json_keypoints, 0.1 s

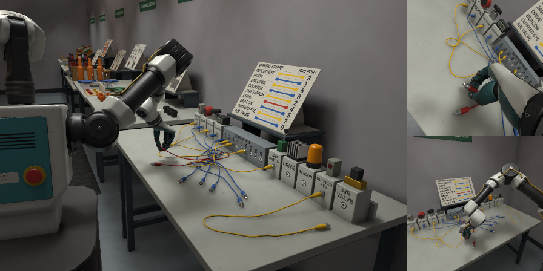R 481 -432 67, 0 1 -100, 53 -85 -1, 9, tips 15 33 124, 24 57 125, 7 57 125, -10 42 57, -22 41 52. Base. Camera -810 -205 522, 91 -29 -29, -30 -95 3
{"arm": {"points": [480.4, -432.6, 186.9, 473.2, -419.1, 67.0, 488.7, -443.9, 66.8], "thumb": [14.9, 32.6, 124.5], "index": [23.6, 57.2, 125.1], "middle": [7.1, 56.6, 125.5], "ring": [-10.2, 41.7, 56.6], "little": [-21.7, 41.5, 51.5]}, "base": [0.0, 0.0, 0.000]}

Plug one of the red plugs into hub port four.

{"arm": {"points": [470.8, -449.5, 187.9, 468.2, -439.3, 68.0, 472.9, -458.7, 67.9], "thumb": [16.9, 54.6, 116.5], "index": [21.6, 47.1, 121.1], "middle": [5.8, 45.3, 120.1], "ring": [-10.2, 43.7, 55.6], "little": [-21.1, 40.7, 52.1]}, "base": [-0.1, -0.1, 0.000]}
